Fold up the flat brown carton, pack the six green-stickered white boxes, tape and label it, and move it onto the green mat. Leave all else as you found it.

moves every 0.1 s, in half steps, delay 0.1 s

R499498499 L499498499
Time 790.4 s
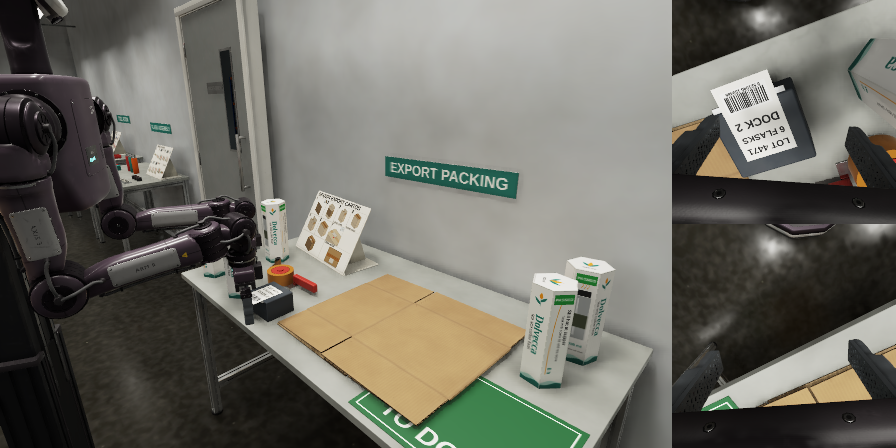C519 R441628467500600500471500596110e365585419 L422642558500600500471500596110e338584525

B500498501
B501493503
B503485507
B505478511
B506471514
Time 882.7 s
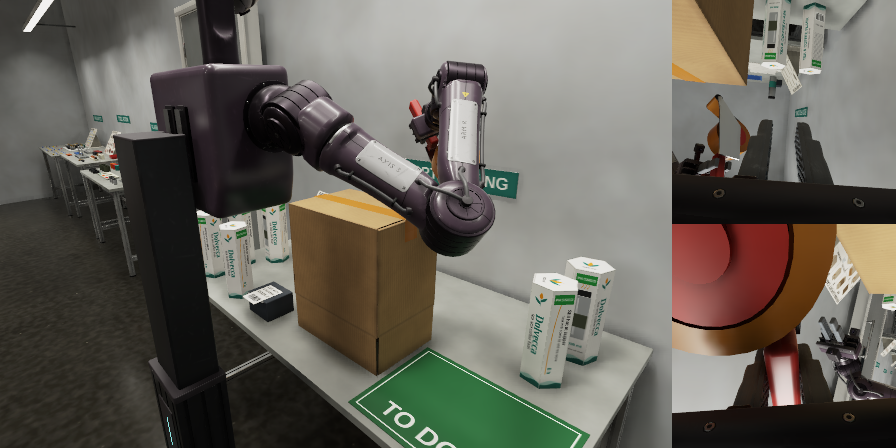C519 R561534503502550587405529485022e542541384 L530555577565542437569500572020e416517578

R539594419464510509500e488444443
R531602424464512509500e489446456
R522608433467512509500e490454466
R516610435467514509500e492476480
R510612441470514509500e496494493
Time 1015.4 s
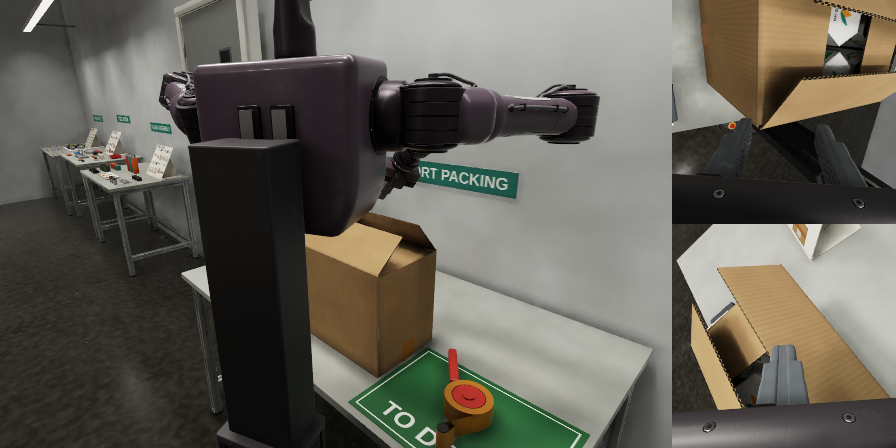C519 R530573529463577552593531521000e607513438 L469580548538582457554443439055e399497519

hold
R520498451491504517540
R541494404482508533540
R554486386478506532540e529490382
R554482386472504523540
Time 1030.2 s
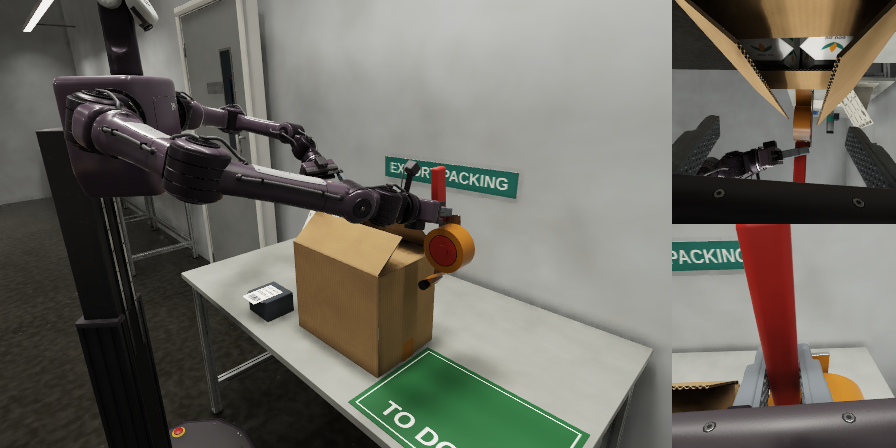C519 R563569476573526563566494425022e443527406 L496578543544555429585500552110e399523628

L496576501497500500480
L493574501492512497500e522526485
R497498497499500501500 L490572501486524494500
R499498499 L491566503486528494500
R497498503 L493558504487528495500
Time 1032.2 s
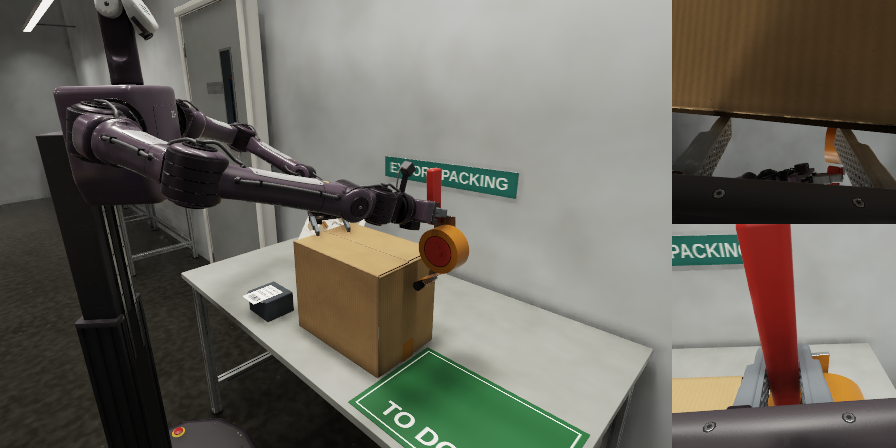C519 R561571479573528562566494425022e443530404 L495604543526540412596500529090e408537622

Re501518499 L494514503e500520503
R496498501e503516500 Le501518501
Re503512503 Le504514499
hold
hold
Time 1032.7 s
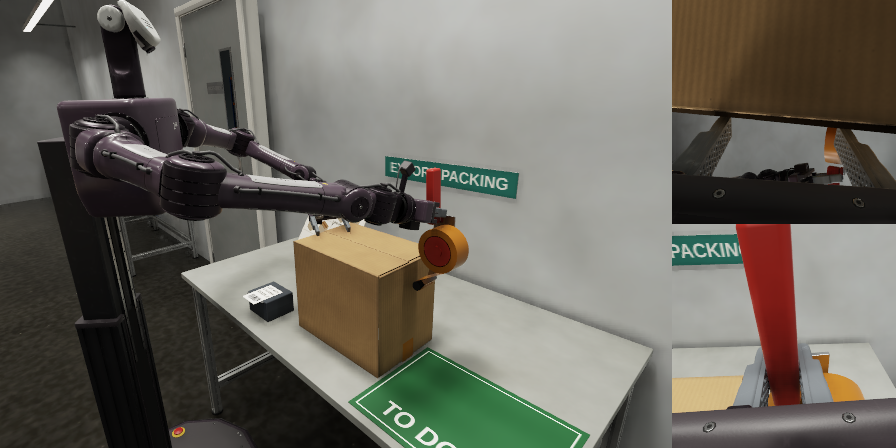C519 R561570479573528562566494425022e442533403 L495604543526540412596500529090e407541624

hold
hold
R487504512499500499500
R477508528
R465504539497500497500
R461496543496500496500
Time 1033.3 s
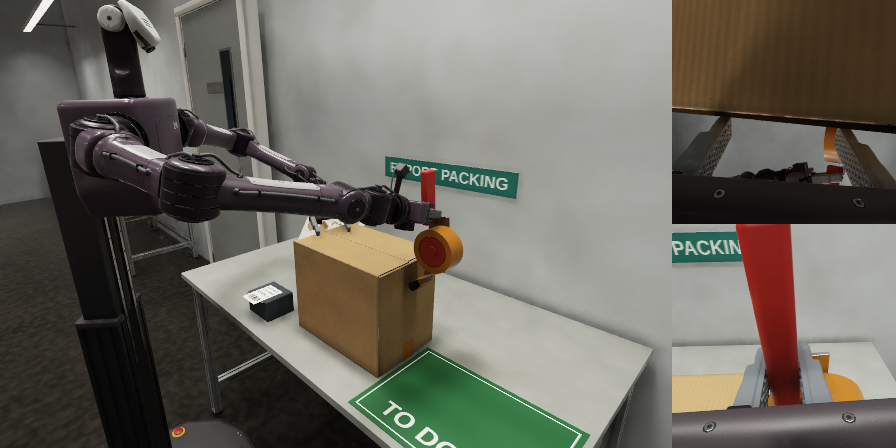C519 R556572484573528562566492425022e442534402 L495604543526540412596500529090e407541624

R469494532496498496500
R478488523495498494500
R474474530490498493500
R465462541483500485500
R459456547479500481500
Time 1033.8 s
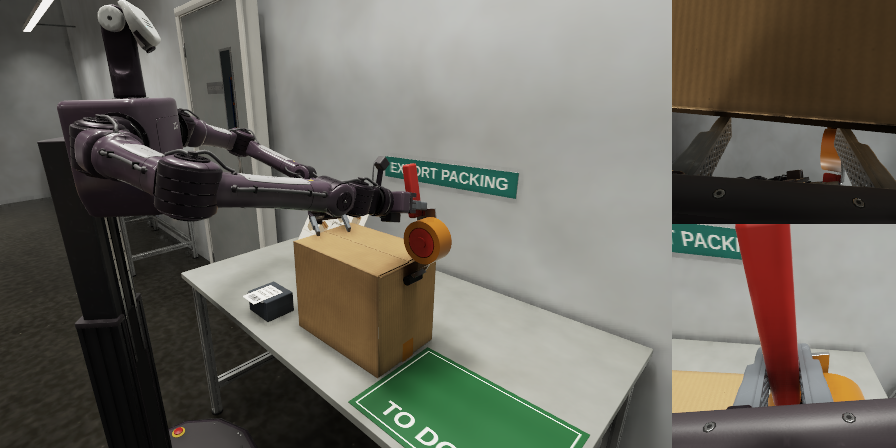C519 R549567491577527558564474427022e441531400 L495604543526540412596500529090e407541624

R456460550479498481500
R456466550478498482500
R456476550478498482500
R456490550482498484500e516492520
R460502546485500484500e515494519
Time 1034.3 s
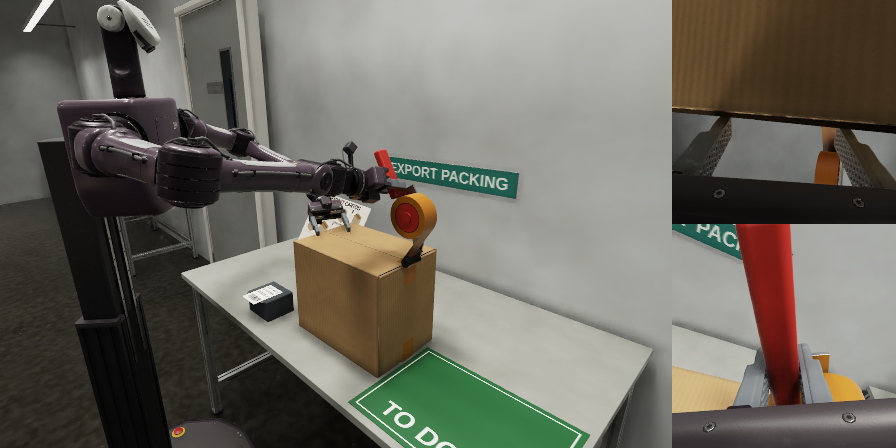C519 R538560504582524553556446437022e443527402 L495604543526540412596500529090e407541624

R465510539488500490500e515506522
R469512534492498494500e512508519
R468512536496498496500e512504519
R462510541497500497500e516506526
R455508548497500500500
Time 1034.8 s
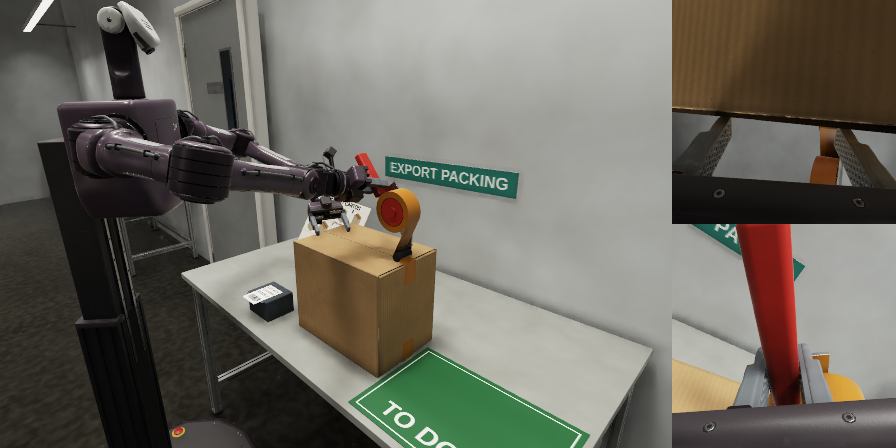C519 R529562515584521551551437442022e446528407 L495604543526540412596500529090e407541624

R447508558 L496512501504500502460
R446508562499500501500 L500494506504502502460
R444508563500500500500 L510474513504504502460
R443506562500500500500 L530462529503506500500
R442506561499498501500 L544470541501508501460
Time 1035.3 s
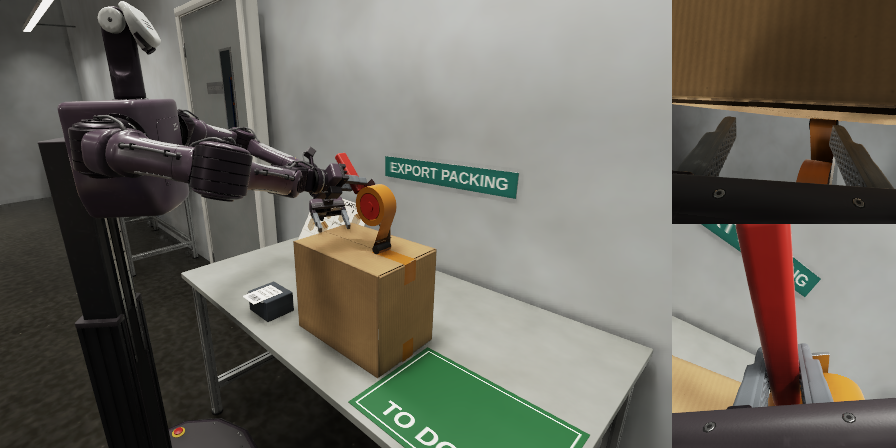C519 R514563531584520550549433444022e451530418 L498600547524542412597500526067e409539623

R442506558500498500500 L551488545500512500460
R442506558500500500500 L551502545500512500467
R443506559500500500500 L540516534500510500500
R446506556 L526524522501506499500
R465504536 L510518510
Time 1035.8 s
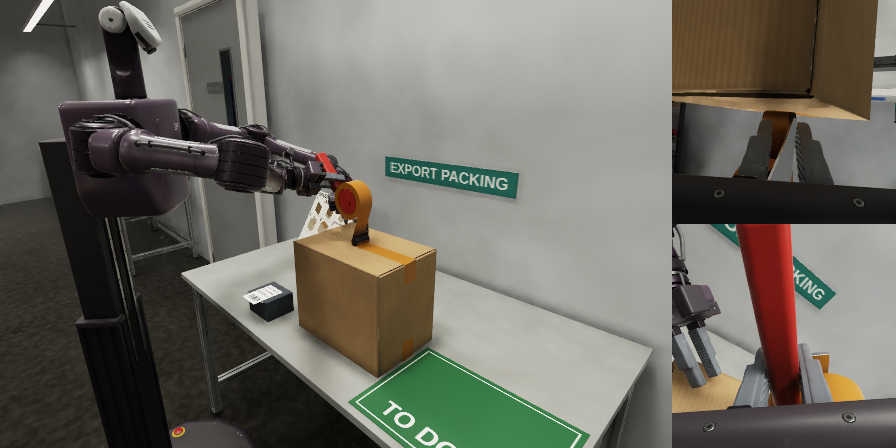C519 R500564548585519549547430446022e456530434 L510602558515542410599500517020e423537613

hold
hold
R499504493503500503500
hold
R500504497
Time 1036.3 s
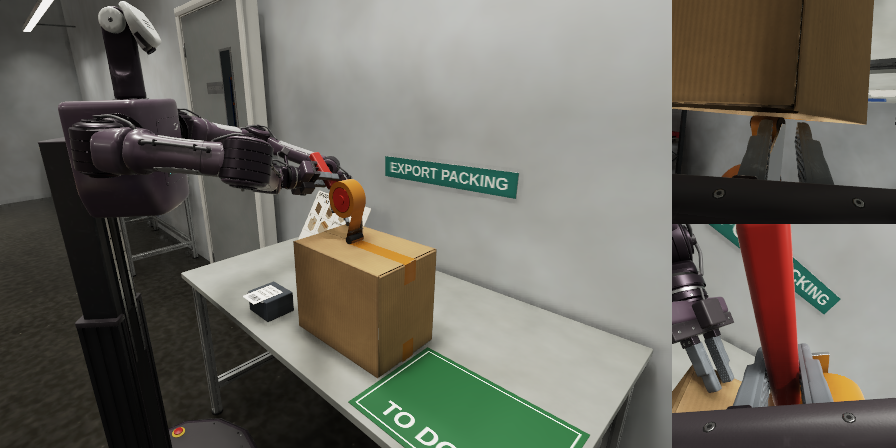C519 R498564549585519550547430446022e456530435 L511603559516542411599500517020e424538613

hold
hold
L497498494
hold
hold
hold
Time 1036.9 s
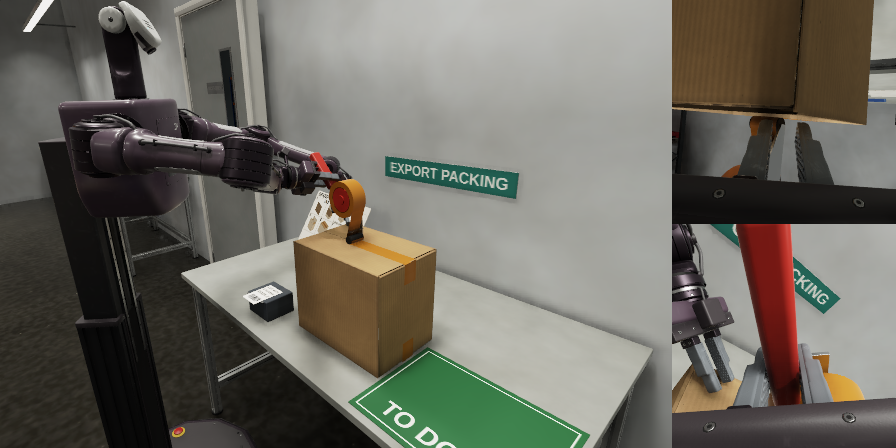C519 R498564550585519549547430446022e456530436 L511603558516542411599500517020e424538613

R477504522500500503500 L497510497
R453506550 L497518497
R443506562500500500500 L496514498
R443506562500498500500
R444506561500498500500
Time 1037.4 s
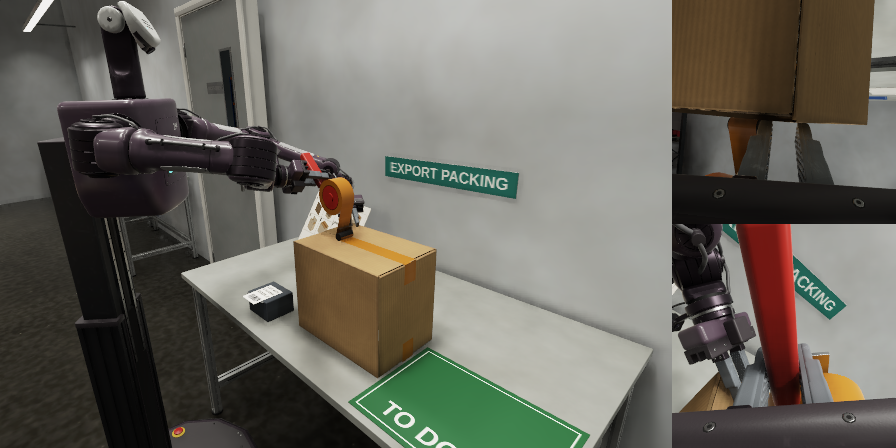C519 R487565562585519549546428448022e457531450 L511604558516541410599499517020e425539612

R447506558500500500500
R447506558500500500500
R447504558
R450500555501500501500
R455498551500500503500
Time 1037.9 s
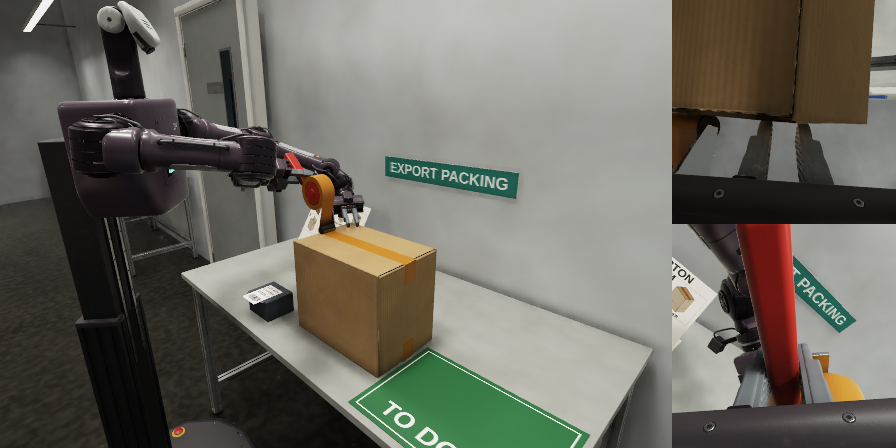C519 R472566578586518548543425450022e453533469 L511604558516540410599499517020e425539612

R463504540499500501500
R475510526496498496500
R488516508
R500520494496500496500
R509514486495500494500
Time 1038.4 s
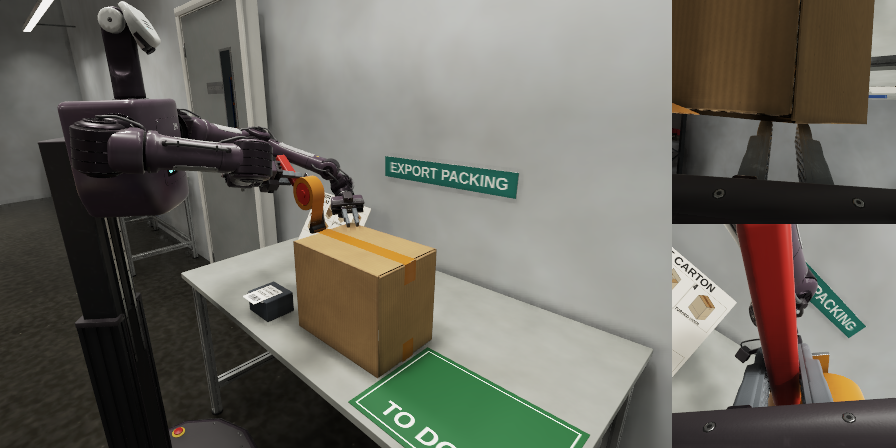C519 R467571584586518548544424452022e450535476 L511604558516540410599499517020e425539612

R513508482495500494500
R513506482
R509510486
R506522489
R504536493
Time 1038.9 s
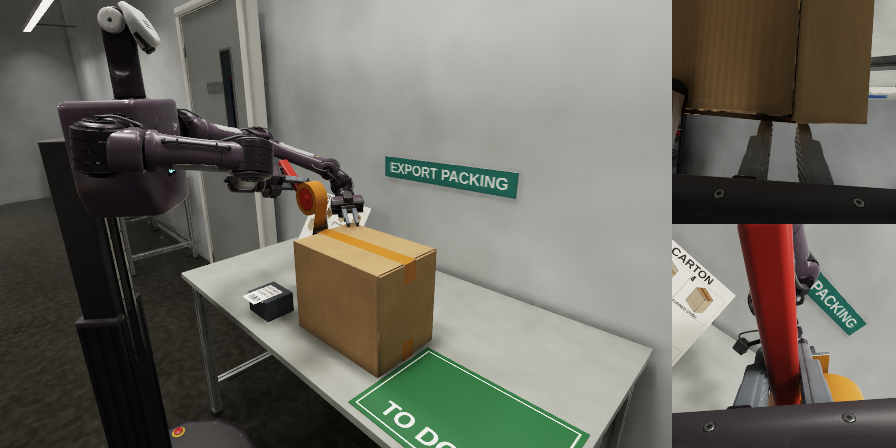C519 R469575582585518549544424452022e451534475 L511604558516540410599499517020e425539612

R504544493
R506540492
R512512486500502500500e499512493
R519482477507502507500
R521470472511502509500
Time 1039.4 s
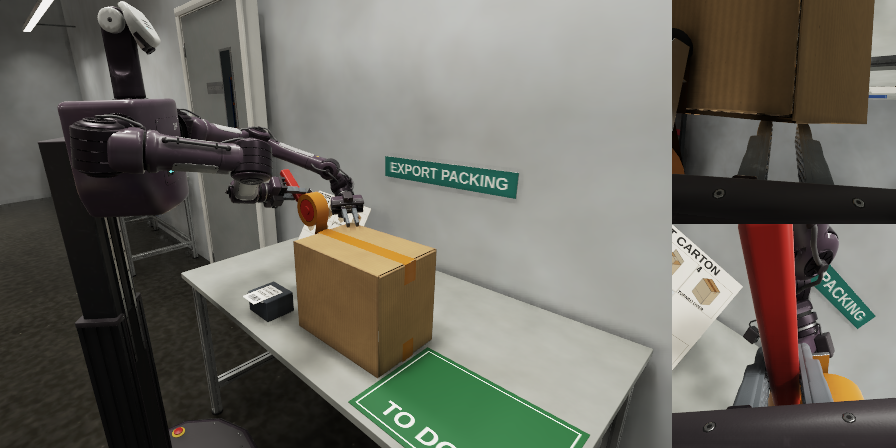C519 R471580580585520550547428448022e451536473 L511604558516540410599499517020e425539612

R521470475510502507500
R519472479508502506500
R515474483508502506500
R497478500506502503500
R481482518503500503500
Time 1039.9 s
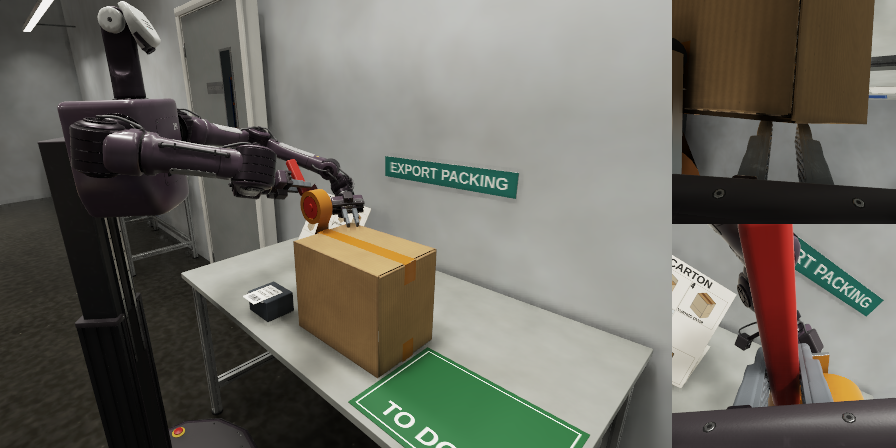C519 R474574576583522551553440440022e453538466 L511604558516540410599499517020e425539612

R480488519
R491494508
R497496500500500497500
hold
hold
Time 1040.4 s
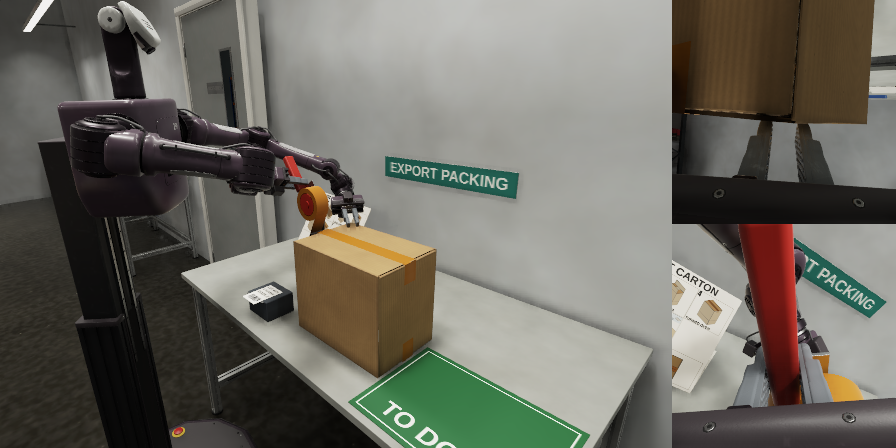C519 R471573579583522552554441440022e452538468 L511604558516540410599499517020e425539612

hold
hold
R502498496
hold
R499498496
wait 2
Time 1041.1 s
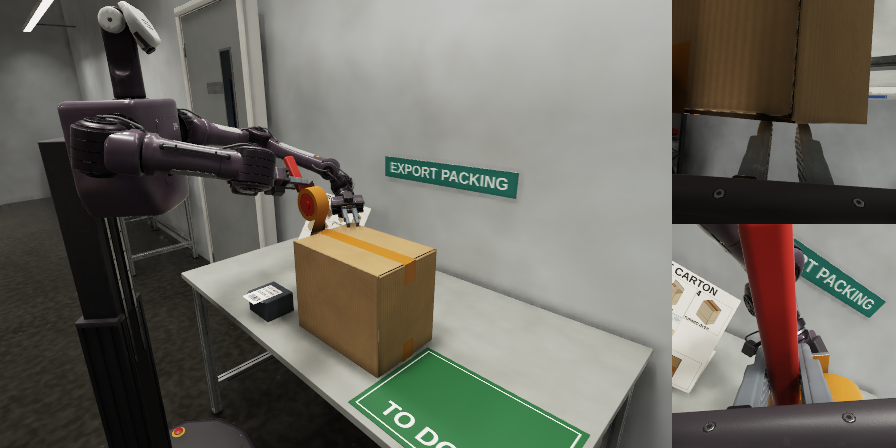C519 R471573579583522552554441440022e452538468 L511604558516540410599499517020e425539612

hold
R496460501500500500500 L497492500
R493422504501500501500 L498470504
R494404500 L501440513
R497404494 L498426527
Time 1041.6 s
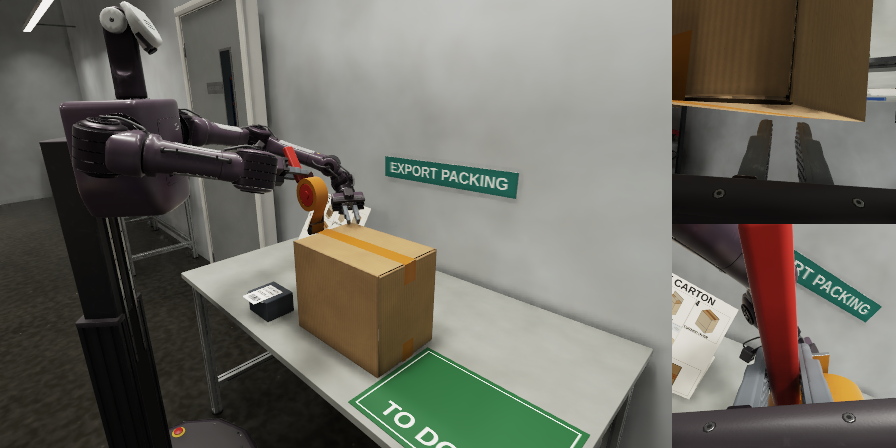C519 R471560580582523552554442440022e453540466 L512598560516542410598500517020e423535614

R503400486 L495422541
R509408480 L494432547
R509444483 L495460530
L497486506
R500496497
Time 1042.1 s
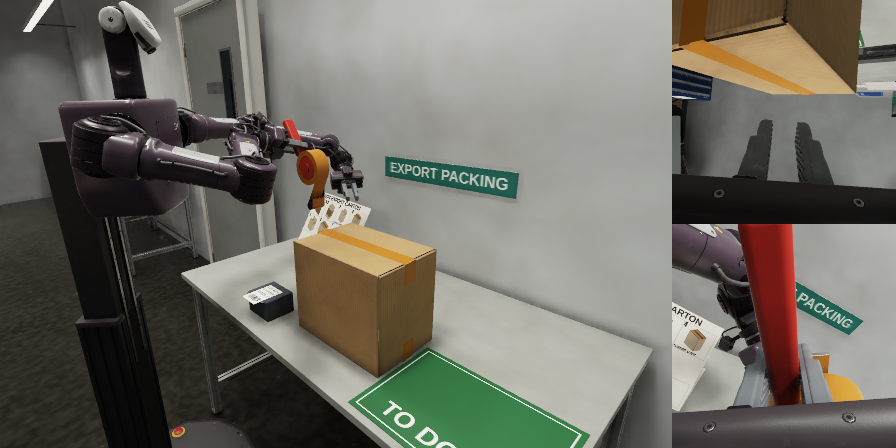C519 R473542577582523552554442439022e452544463 L511584569516542411598500517020e421528617

hold
B500500501
B501505507
B504515519
R496498504 B506526533
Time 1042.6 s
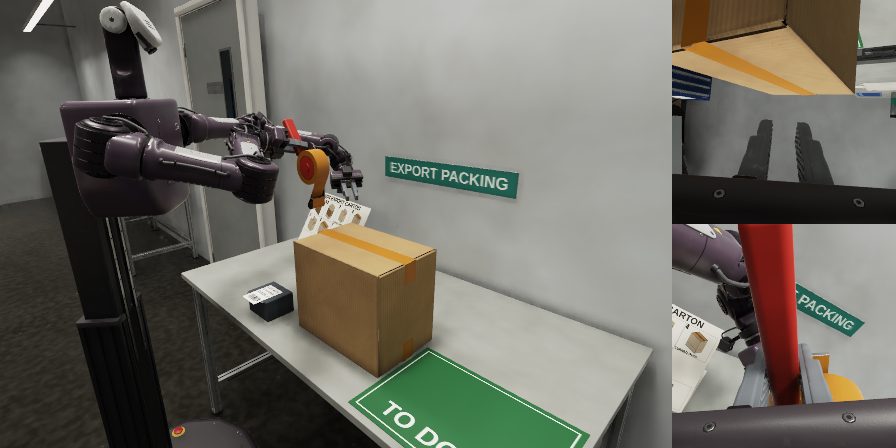C519 R472542581581523554556442440022e454543468 L510584574518543411598500520020e419528621

B508535545
B509542554
B509547560
B509550563
B510549563
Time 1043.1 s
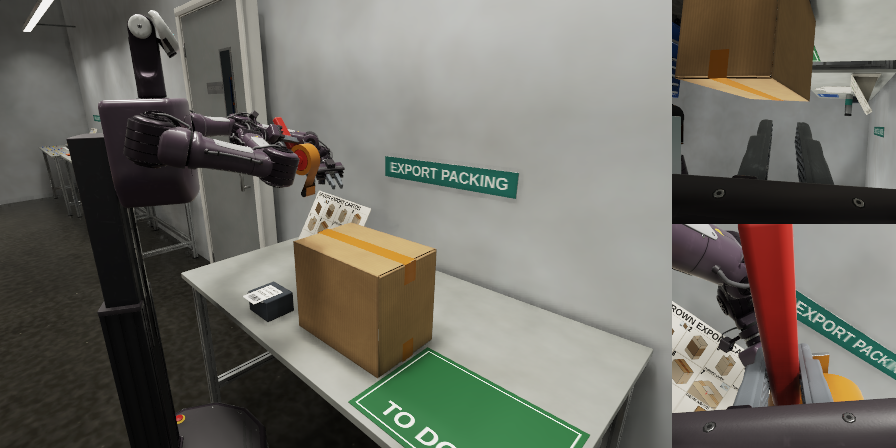C519 R455543629568523569567442454022e461543512 L494585629536542417592500540020e395528655

B509546560
B508542554
B507535545
B506526534
B504516521
